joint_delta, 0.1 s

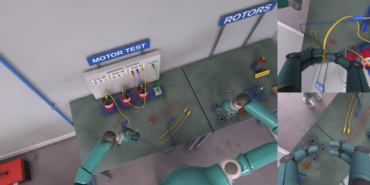R joints 120 116 -86 119 116 -81 -18, 398 -383 192, 8 20 -98, 69 70 20, 22, tips 0 -20 130, 12 19 130, -12 19 131. L joints 111 98 -80 121 -52 53 69, 449 178 192, 11 -62 -78, 88 43 -22, 4, tips 0 12 130, 12 -8 130, -12 -10 132. Torso joints 394. Base. Camera 80 200 1548, 42 -8 -90, -30 -95 -5

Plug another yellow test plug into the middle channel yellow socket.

R500500500500500500500501t500500500i500500500m500500500 L498499503487560457646496t500483488i500512493m500516491
